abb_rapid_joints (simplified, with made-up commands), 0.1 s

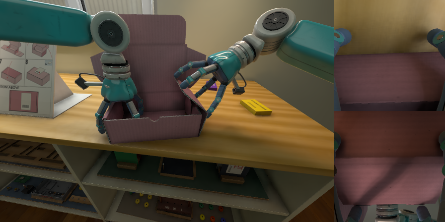R joints 47 33 -32 92 93 -76 -96, 475 -64 100, -9 79 -61, -74 36 57, 122, tips 0 -74 123, 75 0 122, 0 62 124, -62 0 124. L joints 74 36 -75 93 76 -87 -59, 462 125 17, 0 7 -100, 65 76 5, 114, tips 0 61 123, 62 0 123, 0 -66 123, -61 0 123. Torso joints 351. Base. Head 0 31. Camera 166 -1 224, 86 0 -51, 0 -100 0
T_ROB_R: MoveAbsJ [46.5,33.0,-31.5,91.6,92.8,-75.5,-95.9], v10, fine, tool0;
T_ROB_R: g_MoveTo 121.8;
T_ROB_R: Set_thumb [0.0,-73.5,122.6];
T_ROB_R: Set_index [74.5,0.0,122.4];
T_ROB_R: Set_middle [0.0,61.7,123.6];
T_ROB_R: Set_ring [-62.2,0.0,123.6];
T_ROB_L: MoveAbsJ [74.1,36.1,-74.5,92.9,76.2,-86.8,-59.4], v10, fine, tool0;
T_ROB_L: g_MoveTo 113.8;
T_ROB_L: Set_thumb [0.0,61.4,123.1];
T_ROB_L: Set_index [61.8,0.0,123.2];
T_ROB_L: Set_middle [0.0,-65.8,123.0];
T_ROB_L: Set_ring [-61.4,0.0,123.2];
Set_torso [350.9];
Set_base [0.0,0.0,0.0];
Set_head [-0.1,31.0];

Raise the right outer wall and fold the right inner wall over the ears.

T_ROB_R: MoveAbsJ [47.0,33.4,-32.7,92.2,90.8,-75.4,-94.8], v50, fine, tool0;
T_ROB_R: g_MoveTo 109.8;
T_ROB_R: Set_thumb [0.0,-65.0,125.3];
T_ROB_R: Set_index [61.6,0.0,126.0];
T_ROB_R: Set_middle [0.0,56.7,125.1];
T_ROB_R: Set_ring [-57.5,0.0,125.7];
T_ROB_L: MoveAbsJ [73.9,34.5,-76.4,91.0,75.5,-88.0,-59.0], v100, fine, tool0;
T_ROB_L: g_MoveTo 98.5;
T_ROB_L: Set_thumb [0.0,61.2,123.1];
T_ROB_L: Set_index [61.9,0.0,122.8];
T_ROB_L: Set_middle [0.0,-60.7,124.8];
T_ROB_L: Set_ring [-46.4,0.0,125.2];
Set_head [0.0,31.0];
